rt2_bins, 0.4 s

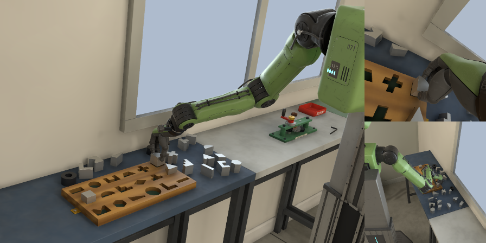R 349 -521 63, 0 -4 -100, 10 -99 4, 25, tips 14 25 124, 23 68 125, 5 62 125, -10 43 56. Camera 977 817 786, -43 -82 -37, -90 42 12

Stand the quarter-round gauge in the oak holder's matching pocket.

0 128 127 122 128 128 128 228 128 128 128 128 128 128 128 128 128 128 128 128
